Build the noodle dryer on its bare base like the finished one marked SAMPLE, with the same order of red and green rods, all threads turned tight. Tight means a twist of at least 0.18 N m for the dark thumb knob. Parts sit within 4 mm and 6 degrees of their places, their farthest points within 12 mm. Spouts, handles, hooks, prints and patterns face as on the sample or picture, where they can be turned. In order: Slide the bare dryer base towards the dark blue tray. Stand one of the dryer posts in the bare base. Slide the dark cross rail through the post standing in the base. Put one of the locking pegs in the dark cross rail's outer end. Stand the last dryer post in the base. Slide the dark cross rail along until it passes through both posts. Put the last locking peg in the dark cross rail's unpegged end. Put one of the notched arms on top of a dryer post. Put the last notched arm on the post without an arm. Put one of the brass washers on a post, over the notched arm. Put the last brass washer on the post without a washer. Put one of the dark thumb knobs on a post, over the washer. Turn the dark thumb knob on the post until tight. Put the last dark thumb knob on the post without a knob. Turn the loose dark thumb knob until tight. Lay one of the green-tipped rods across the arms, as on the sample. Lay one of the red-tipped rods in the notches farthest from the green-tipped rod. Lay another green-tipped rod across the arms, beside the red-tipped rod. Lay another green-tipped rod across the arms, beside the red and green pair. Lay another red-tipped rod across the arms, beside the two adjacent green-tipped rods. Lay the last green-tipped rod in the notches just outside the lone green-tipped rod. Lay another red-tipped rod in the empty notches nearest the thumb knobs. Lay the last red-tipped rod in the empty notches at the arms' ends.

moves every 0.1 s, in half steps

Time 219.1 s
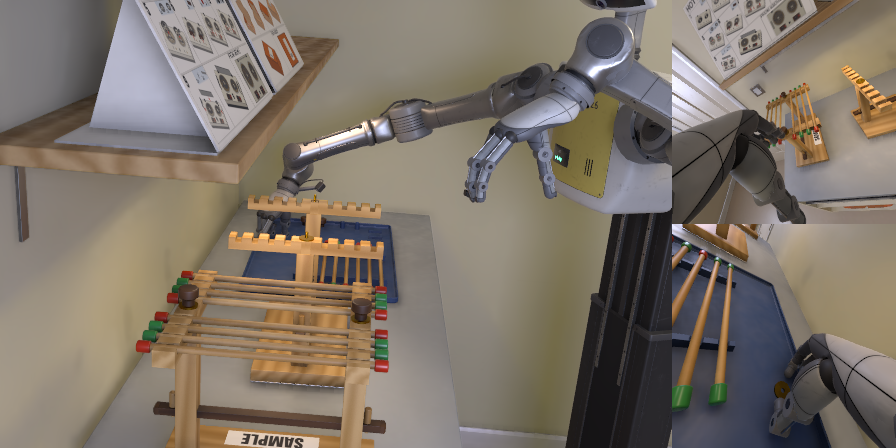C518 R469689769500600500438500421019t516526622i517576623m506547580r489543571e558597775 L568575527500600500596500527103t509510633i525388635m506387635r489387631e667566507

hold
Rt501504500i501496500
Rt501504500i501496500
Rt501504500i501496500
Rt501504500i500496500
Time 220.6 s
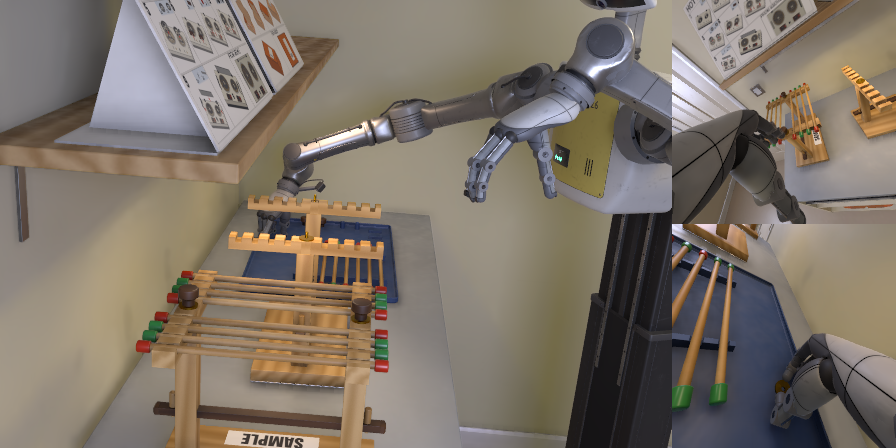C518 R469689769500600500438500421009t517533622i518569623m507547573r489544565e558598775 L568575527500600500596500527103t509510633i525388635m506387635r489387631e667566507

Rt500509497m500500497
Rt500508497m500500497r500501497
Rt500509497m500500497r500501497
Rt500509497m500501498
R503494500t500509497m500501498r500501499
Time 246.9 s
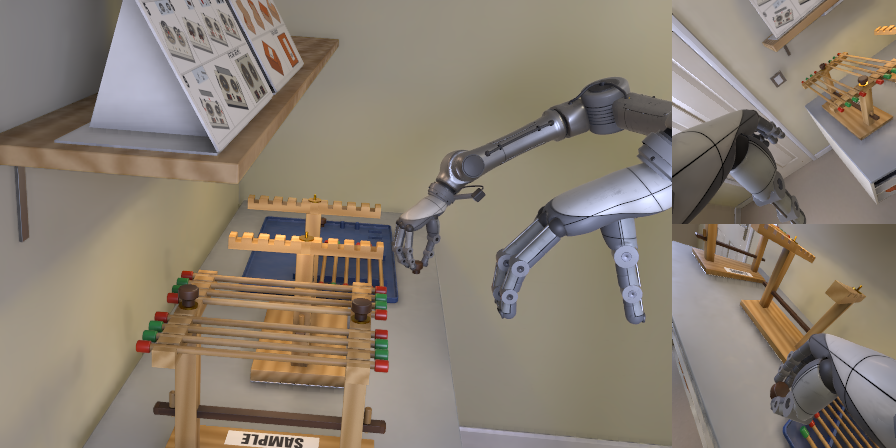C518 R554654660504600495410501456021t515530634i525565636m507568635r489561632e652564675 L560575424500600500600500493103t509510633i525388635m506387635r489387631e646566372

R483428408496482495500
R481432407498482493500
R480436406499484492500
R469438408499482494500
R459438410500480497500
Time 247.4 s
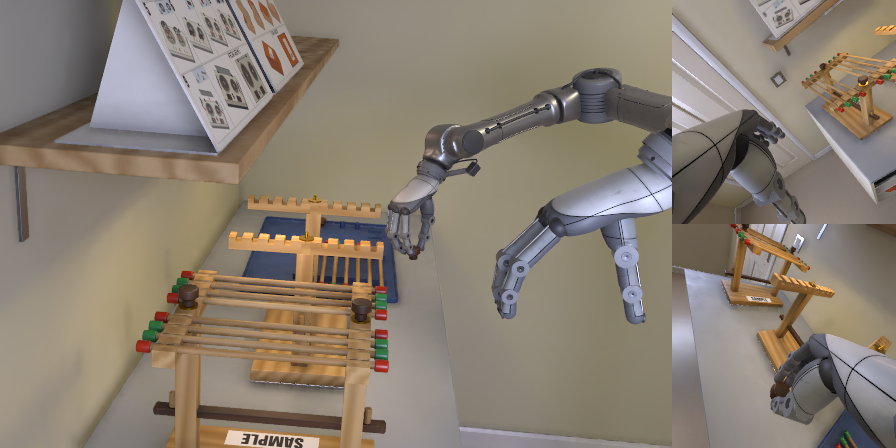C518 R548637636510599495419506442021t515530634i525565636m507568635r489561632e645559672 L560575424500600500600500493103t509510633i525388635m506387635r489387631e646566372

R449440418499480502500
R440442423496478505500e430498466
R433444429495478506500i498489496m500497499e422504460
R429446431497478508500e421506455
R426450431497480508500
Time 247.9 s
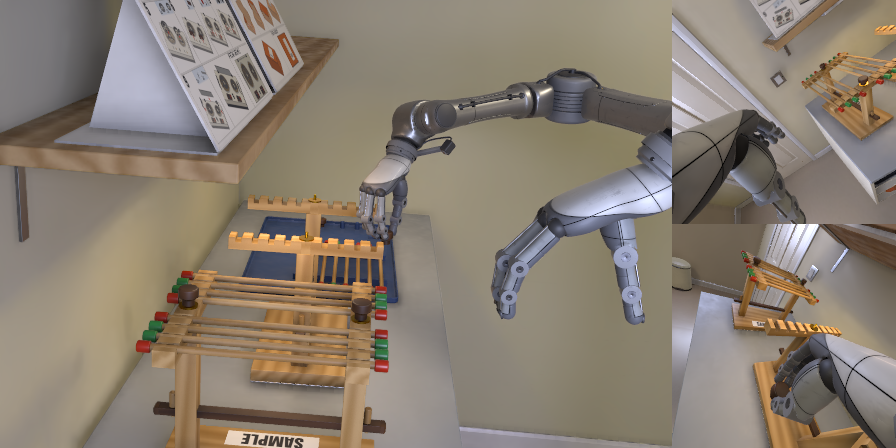C518 R532624618507600495430501428021t515530634i525565636m507568635r489561632e628559664 L560575424500600500600500493103t509510633i525388635m506387635r489387631e646566372

R424452432498484509500
R423458429502486507500
R424460427502488507500
R424464424504488505500
R424466427505490506500
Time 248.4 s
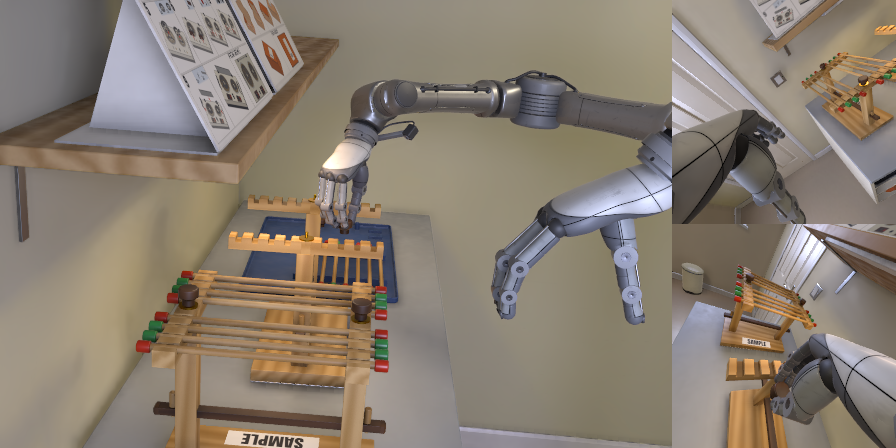C518 R509613597503600497442499419021t515530634i525565636m507568635r489561632e607560646 L560575424500600500600500493103t509510633i525388635m506387635r489387631e646566372

R428470432505492506500
R435474443504494505500
R448484462502496504500
R460494483503498502500
R480500497
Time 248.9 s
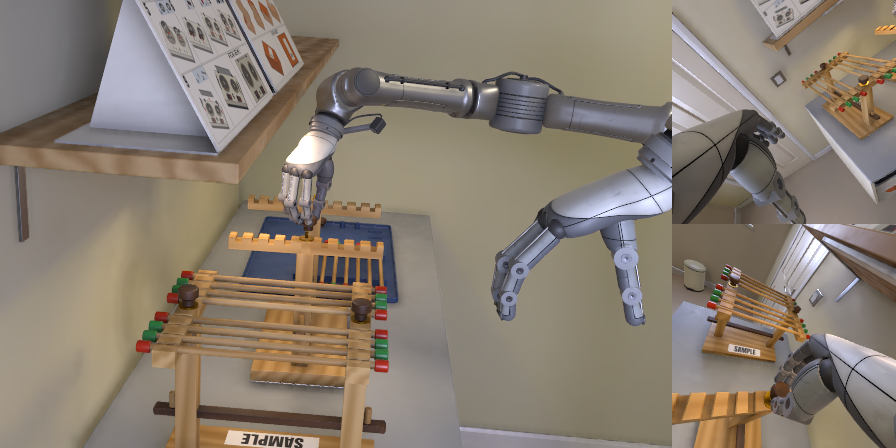C518 R493609586501600500445500416021t515530634i525565636m507568635r489561632e592559624 L560575424500600500600500493103t509510633i525388635m506387635r489387631e646566372

hold
hold
hold
hold
hold
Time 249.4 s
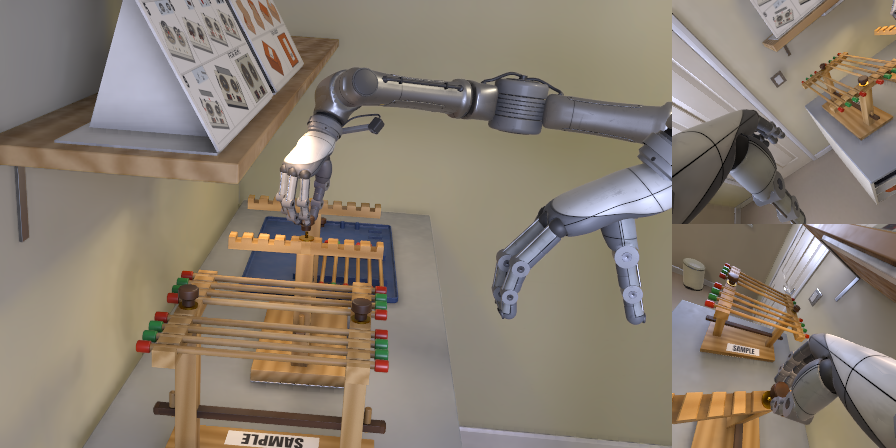C518 R493609586500600500445500416021t515530634i525565636m507568635r489561632e591559623 L560575424500600500600500493103t509510633i525388635m506387635r489387631e646566372

hold
hold
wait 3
R505498504
R506498505
R506498505
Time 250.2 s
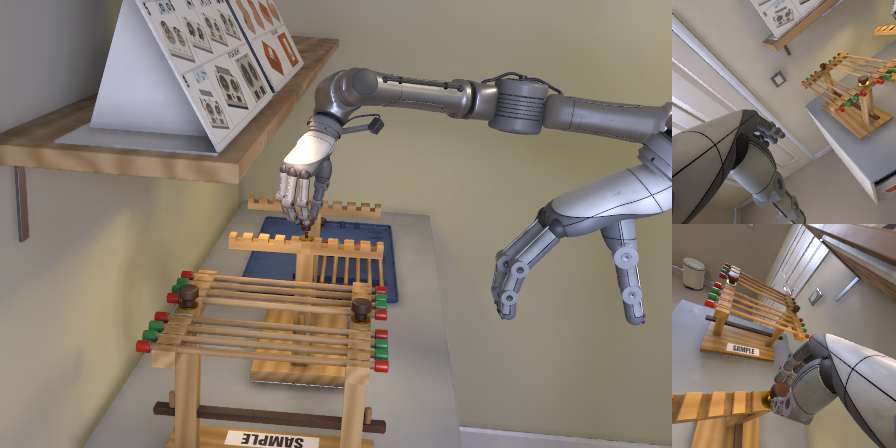C518 R493609586500600500445500416021t515530634i525565636m507568635r489561632e591559623 L560575424500600500600500493103t509510633i525388635m506387635r489387631e646566372

hold
R505498504
hold
hold
R505502504e495500489
R506506505e496500492
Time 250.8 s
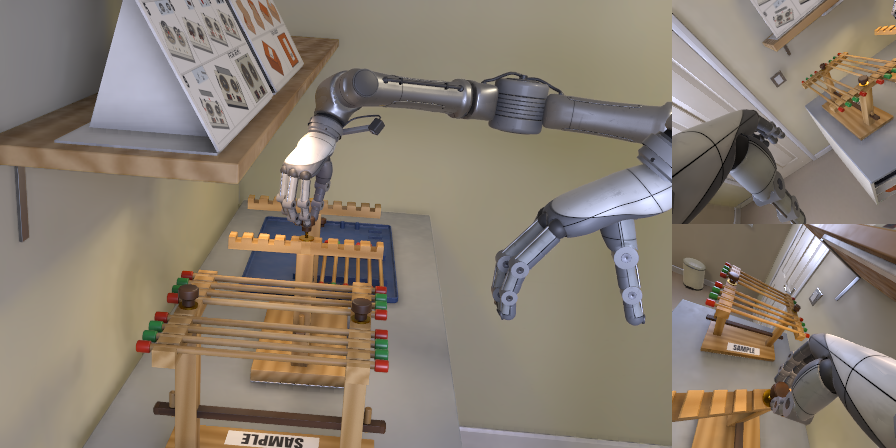C518 R493609587500600500445500416021t515530634i525565636m507568635r489561632e591559623 L560575424500600500600500493103t509510633i525388635m506387635r489387631e646566372

R506506505497500500500e498502493
R506508502
R504508501
R504510501
R504508501
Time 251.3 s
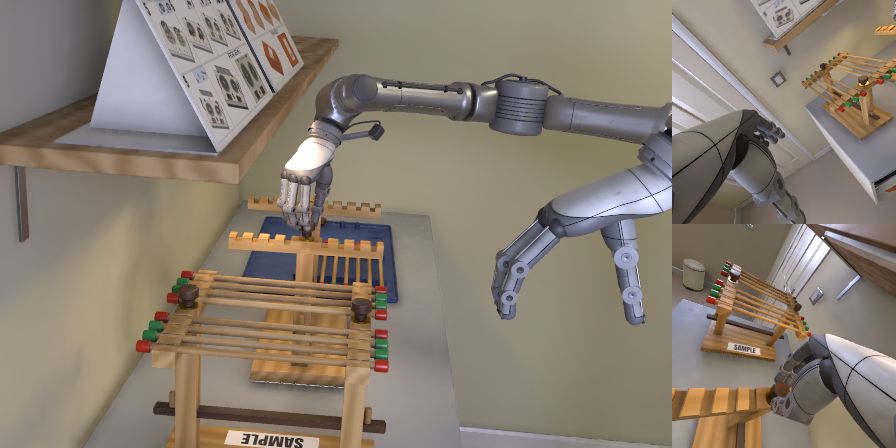C518 R494612587500600499445499416021t515530634i525565635m507568635r489561632e592560624 L560575424500600500600500493103t509510633i525388635m506387635r489387631e646566372

R504506501502500501500
R505498504500500500500
hold
hold
R504498501
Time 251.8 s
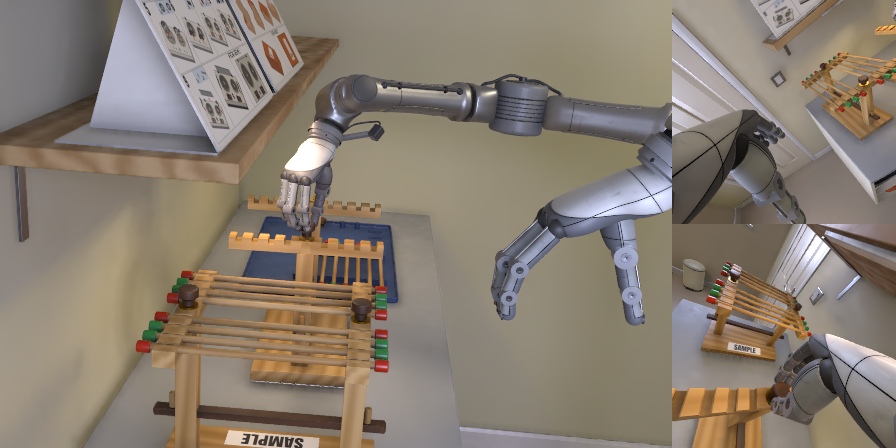C518 R494612587500600499445499416021t515530634i525565635m507568635r489561632e592560624 L560575424500600500600500493103t509510633i525388635m506387635r489387631e646566372

hold
hold
R505500504502512501500t502510498i499492497m500498499
R504500505502526501500t501503500i500498500m500499500
R504500505502548501500t500501500i500499500m500499500
R505500504500568500500t500501500i500499500
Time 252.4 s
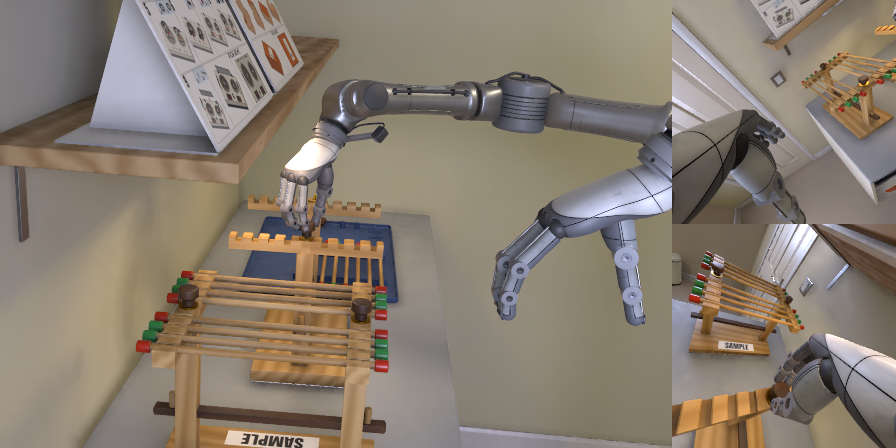C518 R494612587500600500431500428022t515529635i525566636m507569636r489561632e595559629 L560575424500600500600500493103t509510633i525388635m506387635r489387631e646566372

R506500502500582500500m500499500
R504502501500588500500e509488514
R504502501499596502500
R503502500499604502500i499499499
R503502500502610501500t501503499m500499499
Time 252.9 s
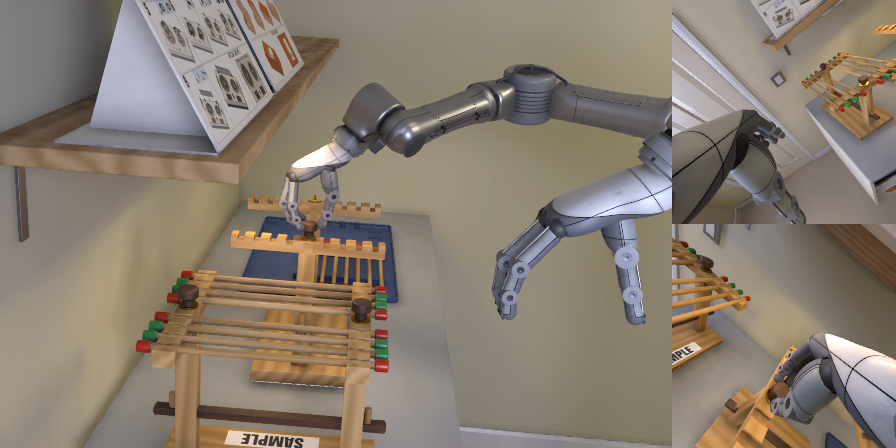C518 R494612587501600499400501502023t515528635i526566636m507569636r489561632e597555633 L560575424500600500600500493103t509510633i525388635m506387635r489387631e646566372

R503500500502612501500i499498499
R502500501502612501500i499498500m500499499
R502500501503608500500t501504499i499500500r500503500
R503500500501592498500t501508499i500498500r500504500e457508389
R506500499501574498500t501512497i500495498m499497499r499500500e467496399
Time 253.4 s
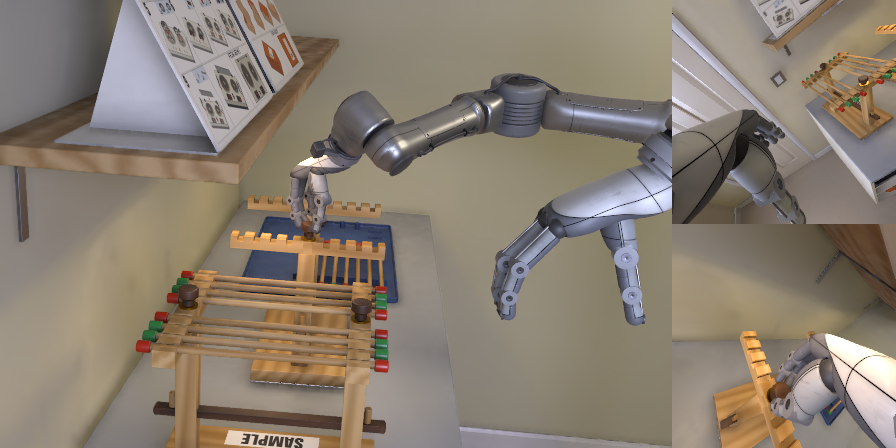C518 R494612587500600499444501583023t515529634i525567636m507569635r489564631e587557612 L560575424500600500600500493103t509510633i525388635m506387635r489387631e646566372

R506498502503548500500t501516496i499492497m499495498r500498500
Rt501514497
Rt501514497
Rt501514497
Rt501513497m500495499
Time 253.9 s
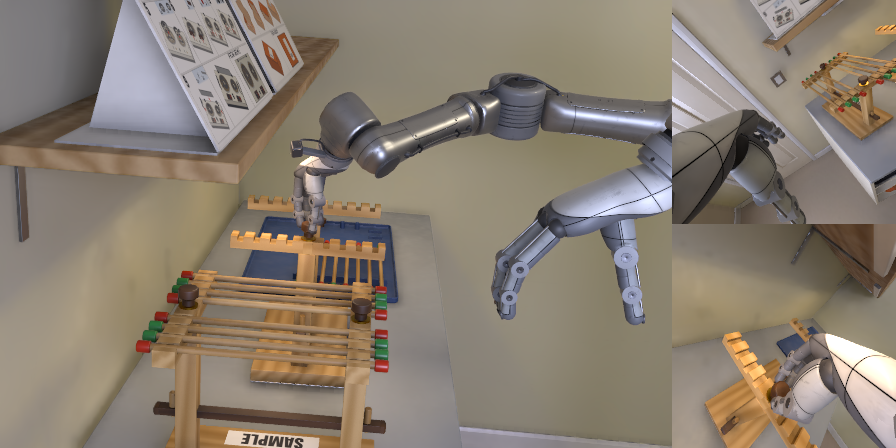C518 R494612587500600500462500593021t515531634i525566635m506569635r489562631e585556605 L560575424500600500600500493103t509510633i525388635m506387635r489387631e646566372

Rt500511497i499494498m500496499
Rt500509498i499495499
R503502502500496500500t500504499i500497499m500498499
R503504502500486500500t500499500i500499500m500500499
R505506504500458500500i500501500m500501500r500501500
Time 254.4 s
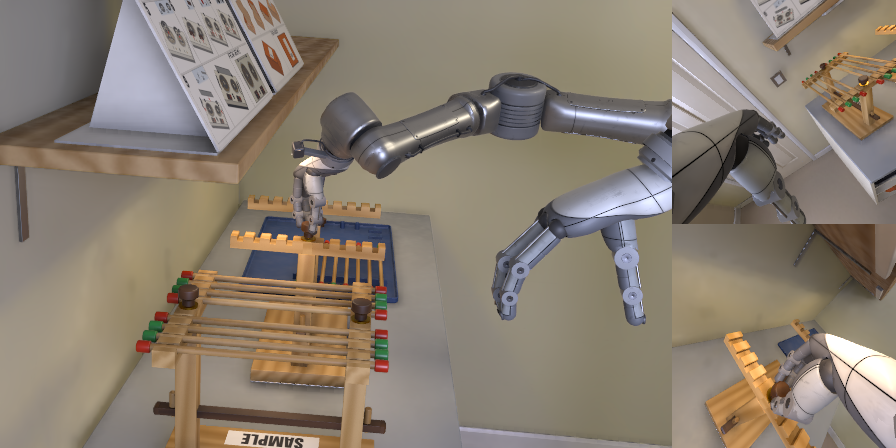C518 R494612587500600500458500591022t515530634i525567635m506569635r489562631e585556606 L560575424500600500600500493103t509510633i525388635m506387635r489387631e646566372

R505506504498426499500
R504504505498404499500t500499500i500501500m500502500r500502500e534494592
R504500505498398499500t500498500i500502500m500503500r500503500
R505500504499396502500t499496500i500505500m500505500r500505500
R504498501497396500500i500504499m500503500e534502562
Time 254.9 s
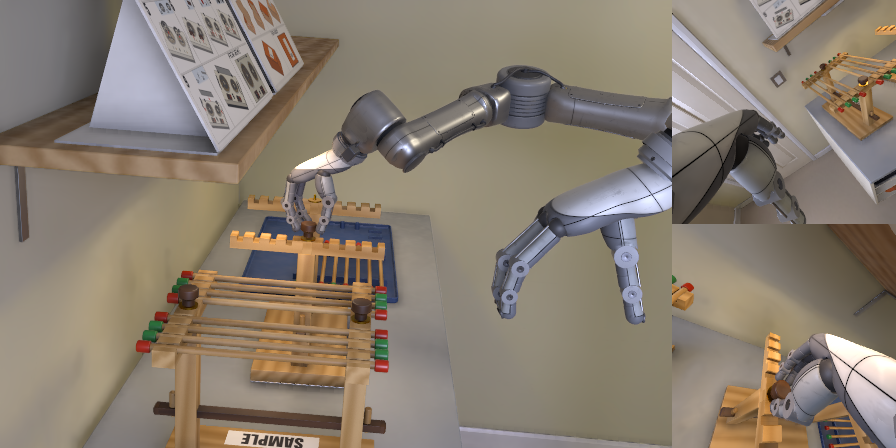C518 R494613587501600501409501542027t515527634i525570636m506572635r489565631e594555628 L560575424500600500600500493103t509510633i525388635m506387635r489387631e646566372

R504496501497398500500t500499500i500504500r500504500
R503496502497402500500t500501500r500506500
R502498504496408502500r500507500
R502496504496412502500
R500498503499420502500t500501500
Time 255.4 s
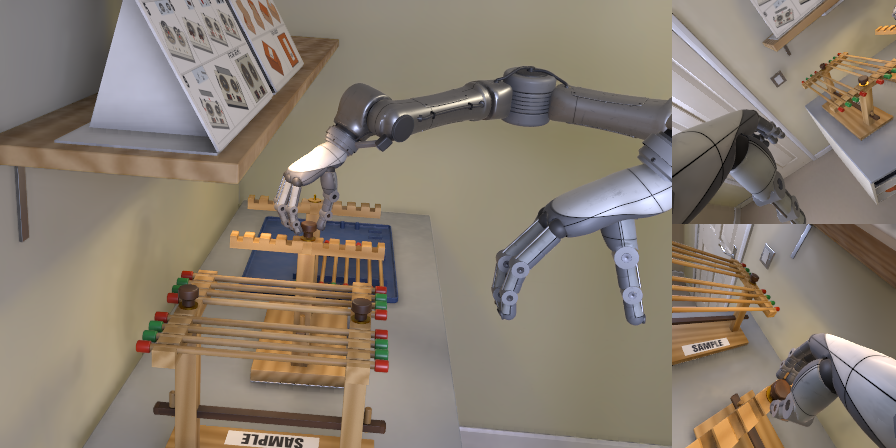C518 R494613587501600501413501450032t515526634i525574636m506574635r489574631e597556633 L560575424500600500600500493103t509510633i525388635m506387635r489387631e646566372

R502498501500426500500
R503498500498434499500
R506498499498444499500
R506498499500462500500
hold
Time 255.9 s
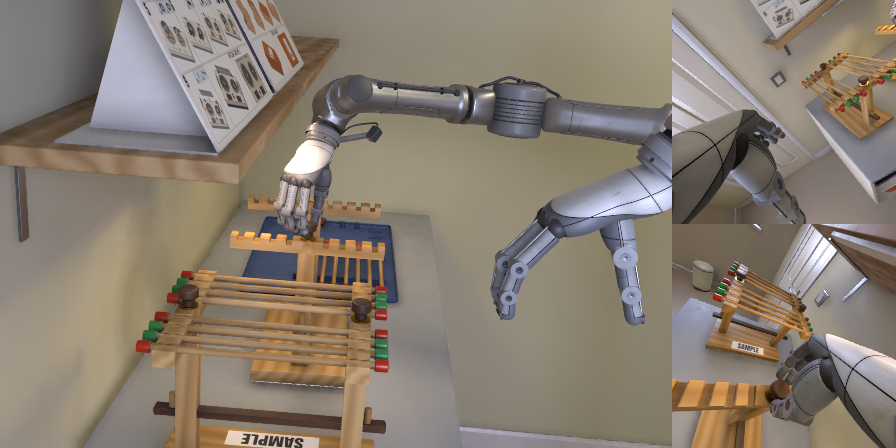C518 R494613587500600500452500412032t515527634i525574636m506574635r489575631e590561620 L559575424500600500600500493103t509510633i525388635m506387635r489387631e646566372

R506498502500496500500
R506498505
hold
Rt500502500i500499500r500499500
R503498500500512500500t501505500i500495500m500496500r500495500
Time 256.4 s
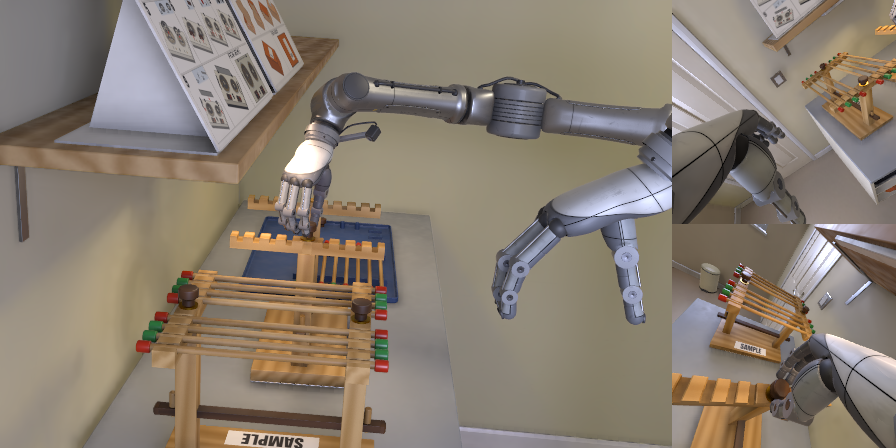C518 R494613587500600500453500412031t515527634i525574636m506574635r489575631e590561619 L560575424500600500600500493103t509510633i525388635m506387635r489387631e646566372

R504496501500528500500t501506500m500495500e515494533 Le493500500
R506496502502546501500t500501500i500495500r500495500
R506496505500558503500t501509497i499495498m500499499r500495500
R506498502499570502500t502522493i498487496m500496498
R504498501499578502500t503530488i498484494m500494497e520466527
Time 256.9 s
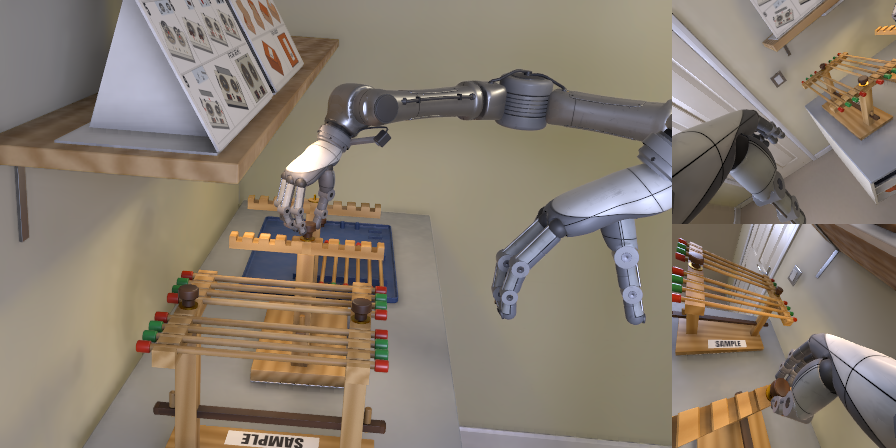C518 R494613587501600501420501439022t516532634i525570635m506570634r489567632e596557632 L560575424500600500600500493103t509510633i525388635m506387635r489387631e646566372

R504498498499584502500t503529489i498482494
R503498500499588502500t502528490i497481494m500493498r500499500
R503498500499594502500t502526490
R502498501500598500500t502525491i497482494
R502498501500600500500t501521493i498485495m500494498
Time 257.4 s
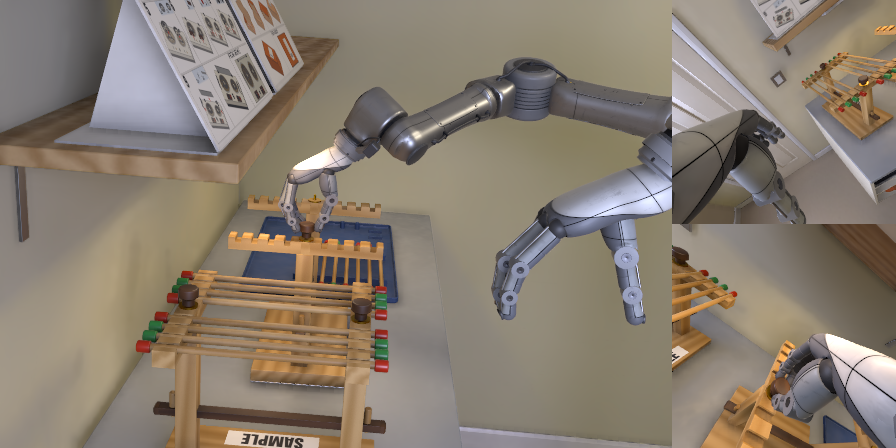C518 R494613587500600499401501516020t516534634i525571636m506569635r489565631e596552631 L560575424500600500600500493103t509510633i525388635m506387635r489387631e646567372

R503498502502600501500t501518494i498486496m500495498e460504426
R503498502503598500500t501515495i498488496m500496498
R503498502503592500500t500514496i498489497m500496499
R504498501501580498500t500513496i498488497m500497499
R504498501501566498500t500515496e471512407
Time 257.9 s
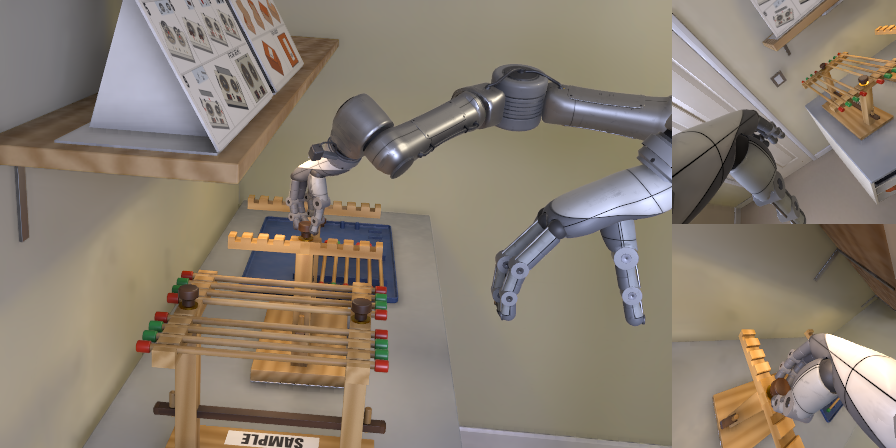C518 R494613587499600499445500584021t516533634i525571636m506570635r489565631e587554612 L560575424500600500600500493103t509510633i525388635m506387635r489387631e646566372

R506498502501542498500t500515495i498488496
R506498502501518498500t500515496
Rt500514496
Rt500515496
Rt500517495m500496499
